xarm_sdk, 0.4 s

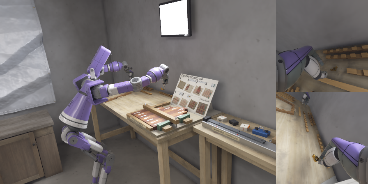R 680 -262 149, 1 0 -100, 63 78 1, 0, tips 15 40 124, 16 54 125, 7 45 64, -10 42 57. L 687 402 116, -2 0 -100, -81 -58 2, 13, tips 15 -25 125, 15 -63 126, 6 -44 74, -10 -40 66. Base. Camera -451 -1859 703, 45 85 -28, 86 -49 -10
right.set_servo_cartesian([680.2, -262.2, 149.4, 179.5, 0.2, 141.0])
right.set_gripper_position(0)
right.move_thumb(14.7, 39.9, 124.5)
right.move_index(16.2, 54.3, 125.4)
right.move_middle(6.5, 44.8, 64.4)
right.move_ring(-10.1, 42.3, 56.9)
left.set_servo_cartesian([687.3, 401.5, 116.1, 179.1, 0.3, -54.4])
left.set_gripper_position(118)
left.move_thumb(15.4, -25.3, 124.6)
left.move_index(15.4, -63.5, 125.9)
left.move_middle(6.1, -43.6, 74.3)
left.move_ring(-10.2, -40.1, 66.1)
base.move(0.0, 0.0, 0.0)

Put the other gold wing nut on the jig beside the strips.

right.set_servo_cartesian([679.9, -262.3, 149.5, 179.5, 0.1, 141.0])
right.move_thumb(16.7, 47.9, 122.5)
right.move_index(17.1, 47.3, 123.0)
right.move_middle(6.5, 44.8, 64.2)
right.move_ring(-10.0, 42.4, 56.8)
left.set_servo_cartesian([704.5, 410.9, 70.7, 180.0, -0.1, -58.2])
left.set_gripper_position(28)
left.move_thumb(15.6, -33.8, 122.6)
left.move_index(16.4, -56.1, 123.0)
left.move_middle(6.1, -43.7, 72.9)
left.move_ring(-10.2, -40.1, 64.7)
